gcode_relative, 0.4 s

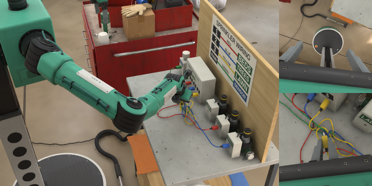R 650 -310 86, 41 28 -87, 56 -83 -1, 13. L 430 122 391, 0 0 -100, 0 -100 0, 110. Base. Camera -29 -1411 1167, 30 72 -62, 91 -41 -4

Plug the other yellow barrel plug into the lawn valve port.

T1 G91 G1 X20.6 Y-39.8 Z-7.5 A-0.2 B-0.3 C-22.9 S0.0
